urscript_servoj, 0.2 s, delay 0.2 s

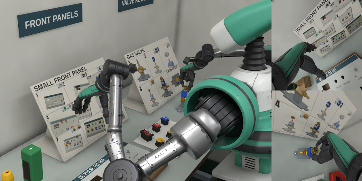R joints 124 87 -123 121 -125 64 -118, 478 -381 117, -2 0 -100, 94 -34 -2, 19, tips 16 23 124, 15 71 125, 7 44 74, -10 40 66, -21 39 60. L joints 39 51 -12 129 48 -101 37, 468 249 211, 0 0 -100, -100 0 0, 96, tips 15 12 123, 21 -106 124, 4 -106 125, -13 -107 122, -28 -104 102. Torso joints 234. Base. Camera -283 1006 779, 56 -72 -41, -78 -62 4
servoj([2.1618, 1.5260, -2.1514, 2.1051, -2.1743, 1.1136, -2.0543]) # right
rq_move(205) # right
set_thumb([0.016, 0.023, 0.124]) # right
set_index([0.015, 0.071, 0.125]) # right
set_middle([0.007, 0.044, 0.074]) # right
set_ring([-0.010, 0.040, 0.066]) # right
set_little([-0.021, 0.039, 0.060]) # right
servoj([0.6878, 0.8834, -0.2153, 2.2487, 0.8431, -1.7684, 0.6461]) # left
rq_move(0) # left
set_thumb([0.015, 0.012, 0.123]) # left
set_index([0.021, -0.106, 0.124]) # left
set_middle([0.004, -0.106, 0.125]) # left
set_ring([-0.013, -0.107, 0.122]) # left
set_little([-0.028, -0.104, 0.102]) # left
set_torso([0.234])
set_base([0.000, 0.000, 0.0000])

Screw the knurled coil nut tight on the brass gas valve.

servoj([2.1439, 1.5992, -2.1160, 2.0511, -1.9798, 0.9294, -2.5303]) # right
set_thumb([0.015, 0.023, 0.124]) # right
set_index([0.015, 0.069, 0.125]) # right
set_middle([0.006, 0.043, 0.073]) # right
servoj([0.6870, 0.8839, -0.2153, 2.2494, 0.8426, -1.7685, 0.6464]) # left
set_base([0.000, 0.000, 0.0002])
